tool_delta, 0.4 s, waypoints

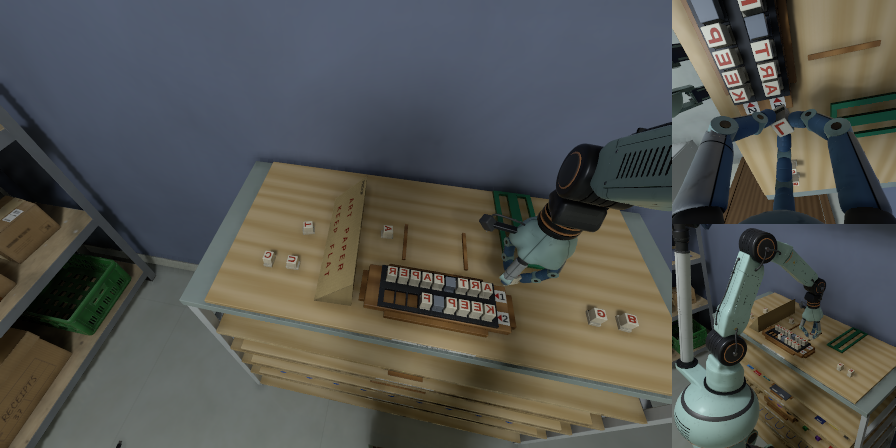R 340 524 296, 0 100 1, 79 -1 61, 19, tips 0 -19 146, 12 7 145, -16 10 146. Base. Camera 1489, 0 78 62, 100 0 0

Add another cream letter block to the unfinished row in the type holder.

R553409501501500403485t500507497i494497497m509493495 B500500500
